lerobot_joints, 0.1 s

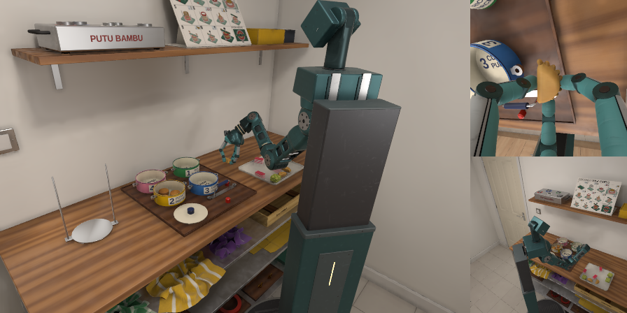R joints -11 37 84 53 -100 134, 528 211 115, -14 24 -96, -17 -96 -22, 29, tips 0 -24 152, 21 12 152, -17 10 152. Torso joints 684. Base. Camera -792 465 760, 89 -19 -42, -19 -98 4
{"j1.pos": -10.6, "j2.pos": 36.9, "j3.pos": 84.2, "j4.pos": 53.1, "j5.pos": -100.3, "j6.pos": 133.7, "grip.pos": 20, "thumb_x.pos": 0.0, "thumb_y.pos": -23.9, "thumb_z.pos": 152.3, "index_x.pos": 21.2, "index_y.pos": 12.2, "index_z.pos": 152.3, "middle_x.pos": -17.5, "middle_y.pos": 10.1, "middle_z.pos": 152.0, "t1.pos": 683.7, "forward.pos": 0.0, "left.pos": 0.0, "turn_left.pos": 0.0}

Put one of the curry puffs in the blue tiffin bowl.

{"j1.pos": -15.9, "j2.pos": 37.7, "j3.pos": 80.5, "j4.pos": 55.3, "j5.pos": -97.0, "j6.pos": 130.3, "grip.pos": 10, "thumb_x.pos": 0.0, "thumb_y.pos": -20.1, "thumb_z.pos": 151.6, "index_x.pos": 15.2, "index_y.pos": 11.2, "index_z.pos": 151.3, "middle_x.pos": -14.6, "middle_y.pos": 8.7, "middle_z.pos": 150.8, "t1.pos": 683.7, "forward.pos": 0.0, "left.pos": 0.0, "turn_left.pos": 0.0}
